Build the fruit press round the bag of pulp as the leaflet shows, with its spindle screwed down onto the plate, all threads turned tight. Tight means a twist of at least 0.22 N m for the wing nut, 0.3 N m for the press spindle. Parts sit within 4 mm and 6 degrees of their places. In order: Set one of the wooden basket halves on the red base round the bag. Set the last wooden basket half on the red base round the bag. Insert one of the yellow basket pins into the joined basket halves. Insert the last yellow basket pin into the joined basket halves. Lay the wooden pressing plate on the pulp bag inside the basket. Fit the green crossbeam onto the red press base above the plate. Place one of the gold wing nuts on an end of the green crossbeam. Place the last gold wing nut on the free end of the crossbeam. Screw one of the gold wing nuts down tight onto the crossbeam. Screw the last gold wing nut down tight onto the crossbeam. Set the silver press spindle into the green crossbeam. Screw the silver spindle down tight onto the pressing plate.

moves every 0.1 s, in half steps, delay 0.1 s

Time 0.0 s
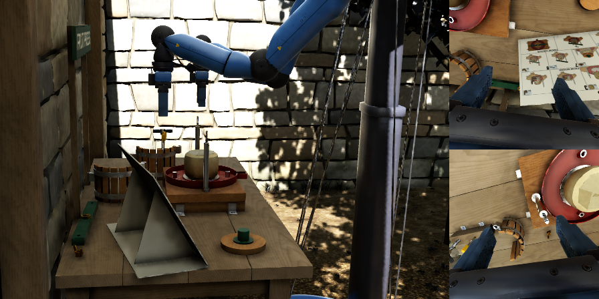C512 R480582823499600500509500400094e550549795 L455573705500600500509500400094e531532689

hold
B501497499
B503490496
B506479492
L498500507 B509469489
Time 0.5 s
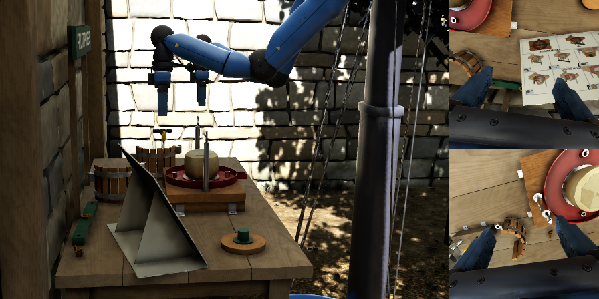C512 R480581826499600501509501400094e550549797 L454573708500600500509500400094e530532691

R497506511 B511459486
B513452482
B515446480
B516441478
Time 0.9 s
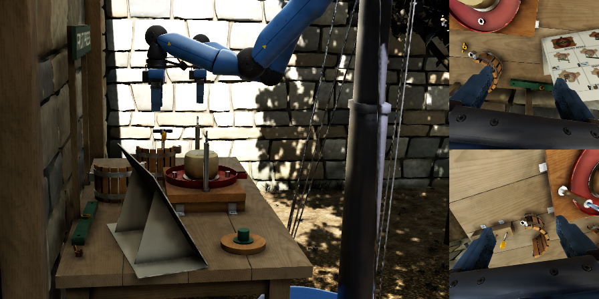C512 R477582851499600500504500400094e547549816 L446573735500600500504500400094e523532710

B516438478
B516438477
B516438477
B516440477
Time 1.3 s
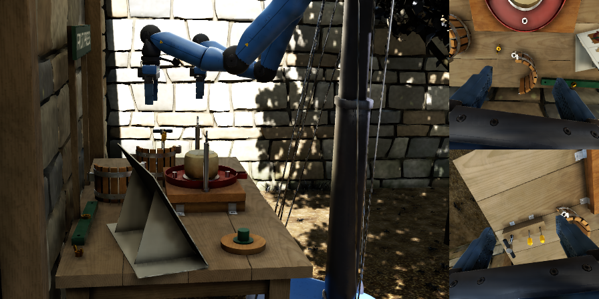C512 R476582887500600500497500400094e543549846 L437573773500600500497500400094e512532743

B515443479
B514449481
B512456484
B510465487
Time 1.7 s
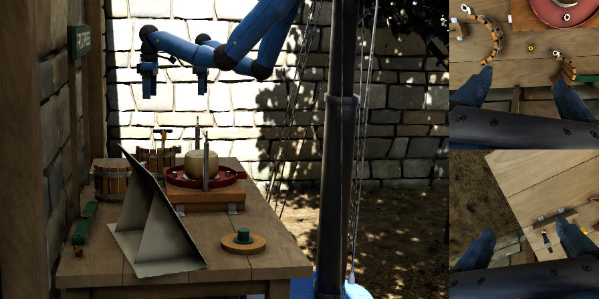C512 R478582920500600500490500400094e542549875 L431573808500600499490499400094e504532774

B508473490
B505483493
B502493497
hold
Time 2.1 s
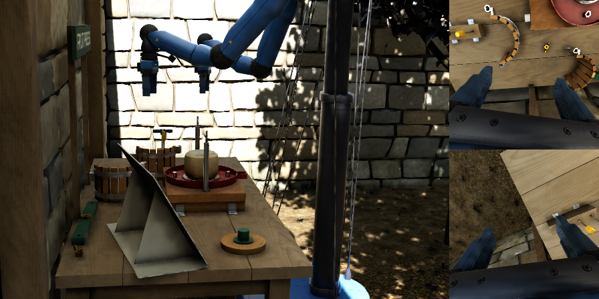C512 R479582933500600500488500401094e542549889 L430573823500600499488499401094e500532790

hold
R501500496 L501502496
R500516500e500516500 L500516500e500516500
R501534504e500534500 L501532504e500534500
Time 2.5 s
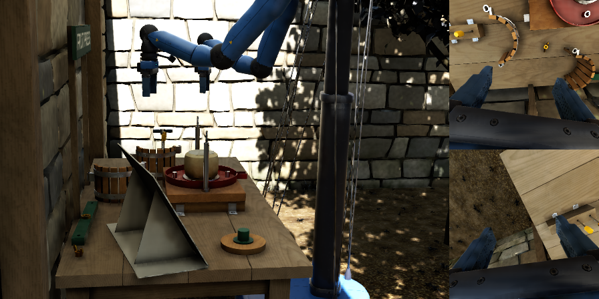C512 R479582931499600501488501401094e542549889 L430574821500600500488500401094e500532790

R499544504e500542500 L499542504e500542500
R499542502e500540500 L499542502e500540500
R499532498e498538501 L499534498e498538501
R501516498e498524501 L501518498e498524501
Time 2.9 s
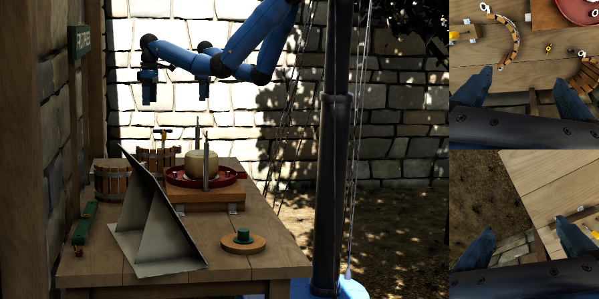C512 R479592933500600500488500401094e542557889 L429583823500600500488500401094e500540790

R501502498
hold
hold
hold
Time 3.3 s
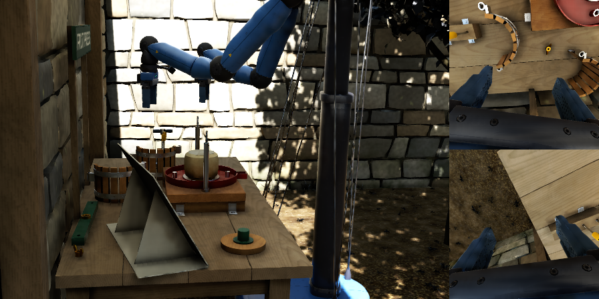C512 R479593932499600500488500401094e542560889 L430584822500600500488500401094e500543790

R499502496500498500460 L501502496500498500460
R492508473500492500460 L498514478500488500460
R483516447500484500460 L495528454500478500460
R473522420500476500460 L493542429500466500500
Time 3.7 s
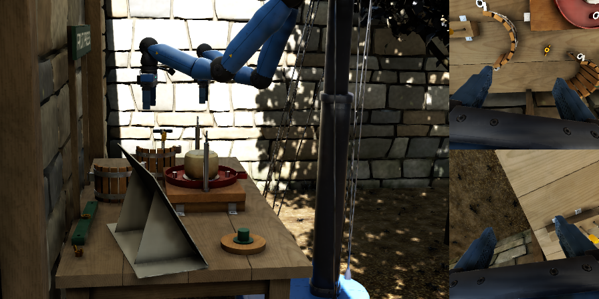C512 R478595928499600500492500400084e543560888 L429586819500600500494500400094e501544789

R468528401500470500463 L490552413500456500500
R466532393500466500500 L490556405500450500460
R466532393500466500500 L488556406500450500473
R466534393498466501500 L489558408500452500500
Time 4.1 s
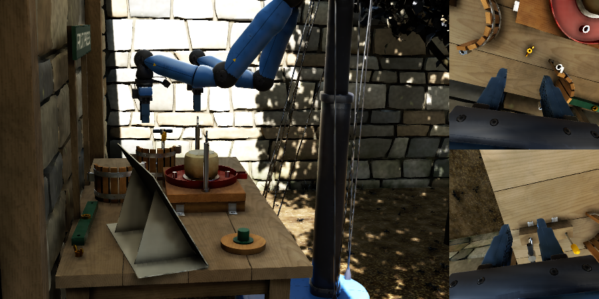C512 R471601907500600501516501401040e544562881 L427598800500600500528500404046e503548780

R465534396498466501500 L489556408498452501500
R465532396498466501500 L491556407498450501500
R464530394498466501500 L491558407501450502500
R463532392500466500500 L489556408501452502500
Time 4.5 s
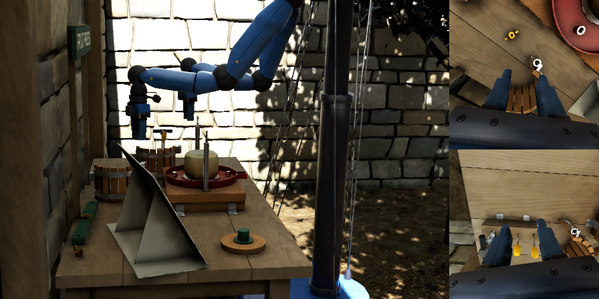C512 R463609883500600500541500409040e542562875 L424611779501600500562500422040e503550772

R463532392500466500500 L490552413500454500500
R464532394498466501500 L491540432498464501500
R464532394498466501500 L495528452498476501500
R465530396498466501500 L497514476500488500500
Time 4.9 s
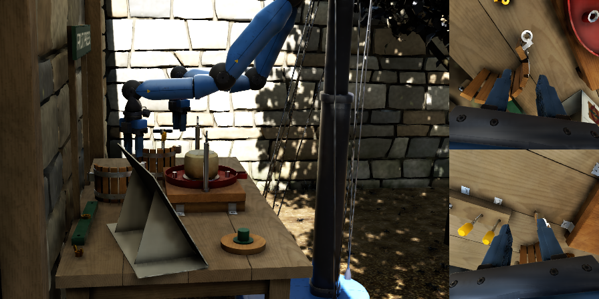C512 R455616859501600500564500423040e535559869 L422622762501600500583500444040e501548764

R466528401498468501500 L500504494500496500500
R473524420498476501500
R482516443499482502500 L501498502
R490506472
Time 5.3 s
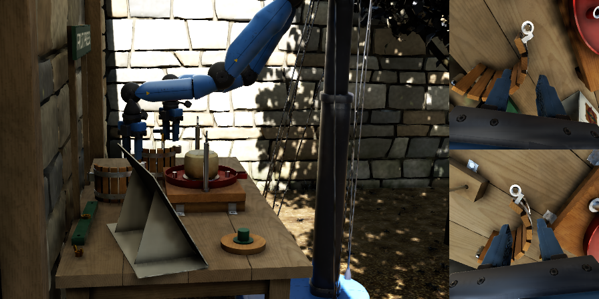C512 R448622839501600500579500438040e525554861 L422623760501600500585500448040e500547763

R496500493
hold
hold
hold
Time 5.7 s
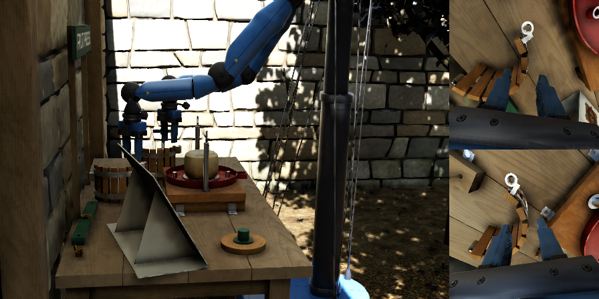C512 R447623837500600500580500440040e523553859 L422623760500600500585500447040e500547763

hold
R501500502
L501498502
hold
R501498502
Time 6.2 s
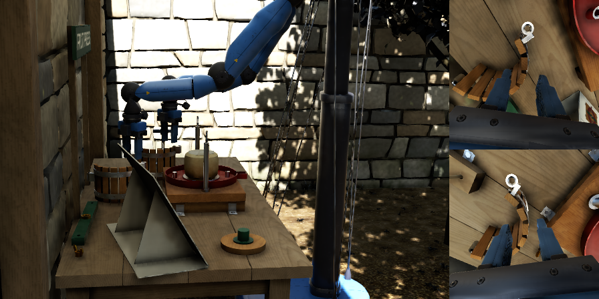C512 R447623837500600500580500440040e524553859 L422623760500600500585500447040e500547763

L500500500
R500502500 L500504500
R501516498 L500516500501498502500
R501530498 L502530499
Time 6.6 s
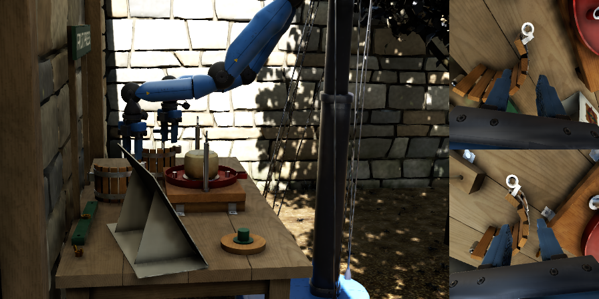C512 R447623837500600500580500440040e524553859 L422623760500600500585500448040e500547763

R501540498 L502540499500498500500
R501542498 L499544498
R500538500 L500540500
R500530500500498500500 L500532500
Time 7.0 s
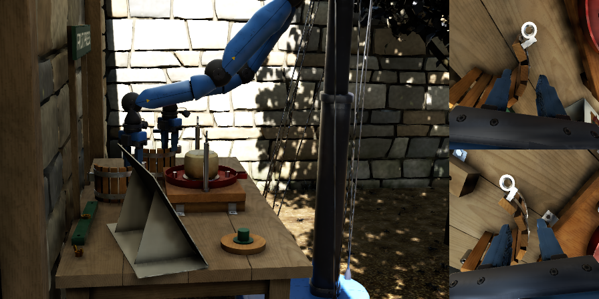C512 R448632837500600500580500440040e522552858 L422633760500600500586500449040e497545763

R500516500 L500516500
hold
hold
hold
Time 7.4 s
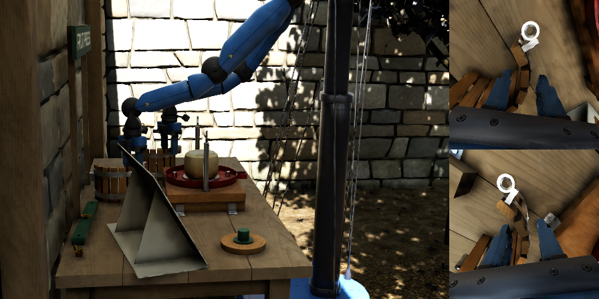C512 R447635837500600500581500441040e520551858 L422636760500600500586500449040e494543763

R502500499500500500460 L500500500500500500460
R500500500 L500500500
hold
hold
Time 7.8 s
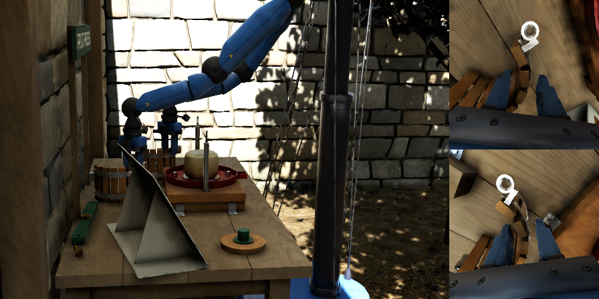C512 R447635837500600500581500441029e520551858 L422636760500600500586500449035e494543763

hold
hold
R500494500 L500496500
R500472500500502500500 L502474499501502502500
R497444497502504499500 L501446496499506504500
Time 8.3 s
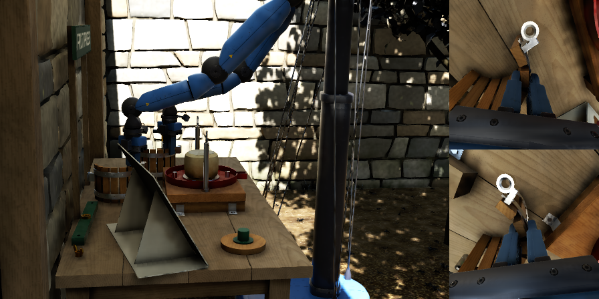C512 R448635837500600500581500441015e520551858 L422636760500600500586500449015e494543763

R494420487502510501500 L506422484498520507500
R492404477503516503500 L511408474497534511500
R491396467503522503500 L516400468495542512500
R490396455501526502500 L516396467493546512500
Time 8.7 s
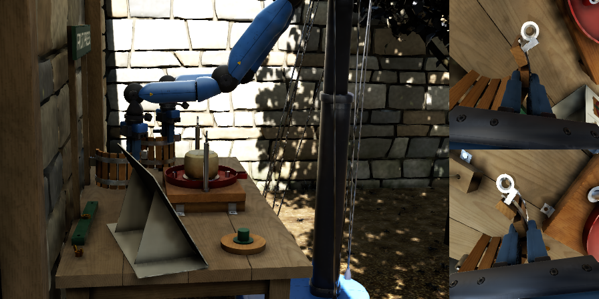C512 R446620834501600501576501435015e522552857 L423621757496600499577503436015e505551762

R487396447499528502500 L515394465493548512500
R487396446498528501500 L514392463493548510500
R489398445498528501500 L514392463490546509500
R489400445499528502500 L515396465490546509500
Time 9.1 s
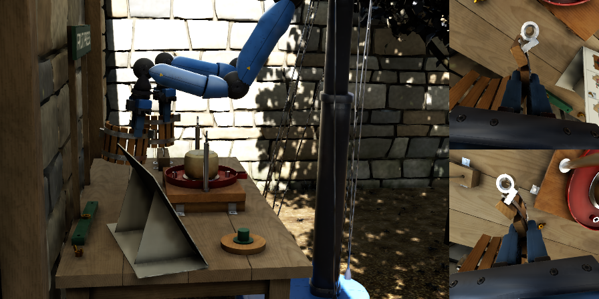C512 R444597823501600501560501420015e517547852 L427597749487599498548505413015e513555760

R491416455499524502500 L513412471490540509500
R495436466498518501500 L509432479491528507500
R499464482498510501500 L505460488497516503500
R498486494 L501484496
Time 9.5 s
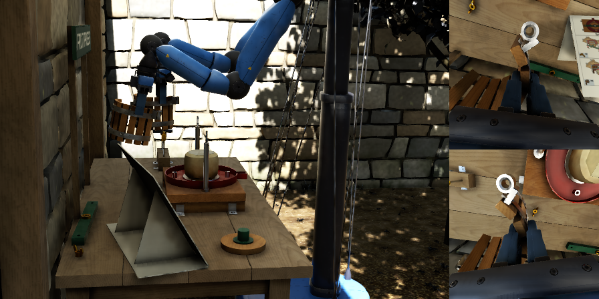C512 R442579813501600500544500410015e511541846 L430579743481598496521500402015e512555758

hold
hold
R502496501
L502496499501500504500
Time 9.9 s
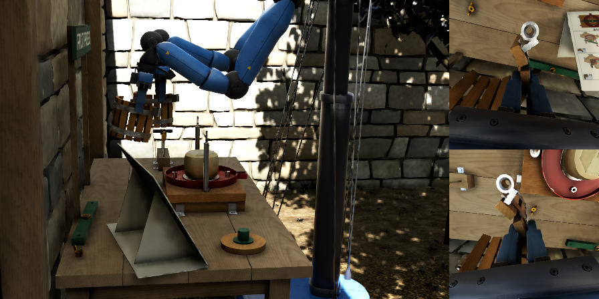C512 R441577812501600499543499410015e511540845 L430577742481598496518499402015e512555757

B498499502
B489498514
B475497531
R508494498501500504500 B463496547
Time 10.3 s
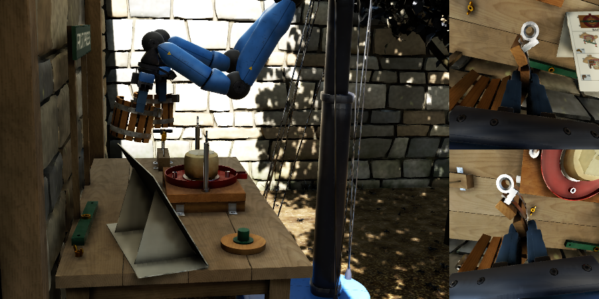C512 R442578811501600499545499410015e512540844 L432578740480598496520500402015e515555756

B457495554
B457495553
L509492502 B465497543
B480498526
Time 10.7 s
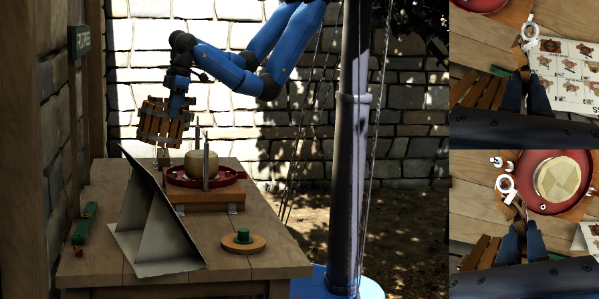C512 R464577789500600500558500418015e527540834 L465577718481598493535500406015e543555747

hold
R479508506
hold
hold
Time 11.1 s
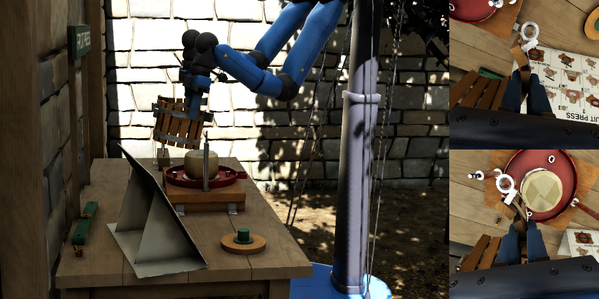C512 R471577784500600499561500421015e531540831 L475577713481598492539500408015e552555746

hold
hold
hold
hold
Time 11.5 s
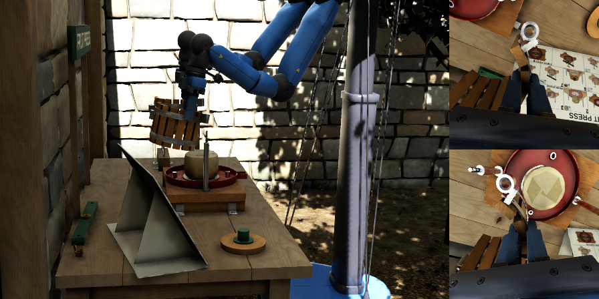C512 R470577783500600500562500421015e531540831 L474577713481598492539500408015e551555746

hold
hold
R520504482500494500500 B500500500
R549510461499488502500
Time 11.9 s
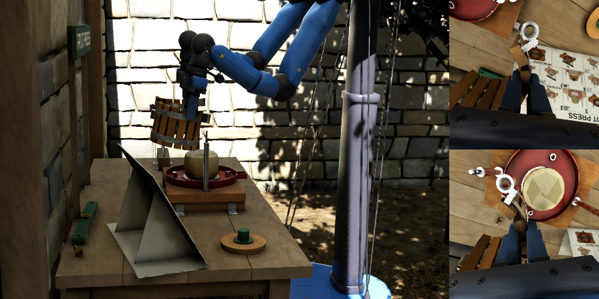C512 R469577784500600500561499421015e531540831 L474577713481598492539500408015e551555746

R574516444499482502500
R585522433498478501500
R584530431498478501500
R577534435498480501500
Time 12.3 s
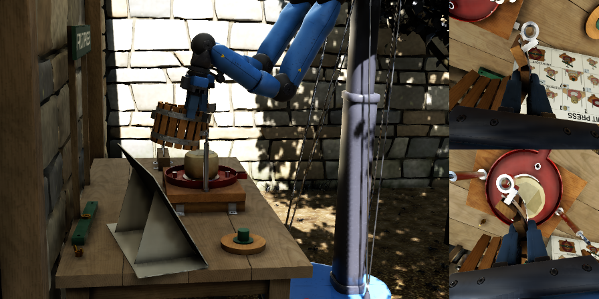C512 R484582772500600498571499430015e539543827 L475577713481598492539500408015e552555746

R561532452502484499500
R542528472504488501500
R521516486
hold
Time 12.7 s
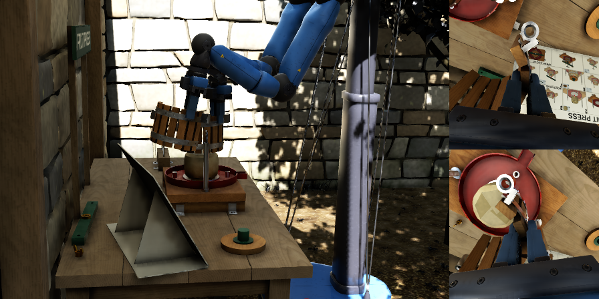C512 R497590761501600500580499440015e545545823 L474577713481598492539500408015e551555746

hold
hold
hold
hold
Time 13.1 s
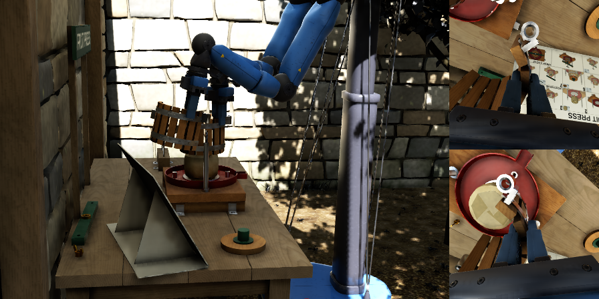C512 R498590760501600500580499440015e546545823 L474577713481598492539500408015e552555746

R502496499
hold
R502496499
L502496501
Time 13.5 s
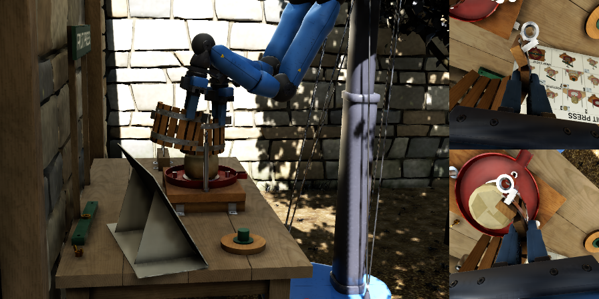C512 R498590760501600500580499440015e546545823 L474577713481598492539500408015e552555746

hold
hold
R501516498
R501540498499498502500
R502562499
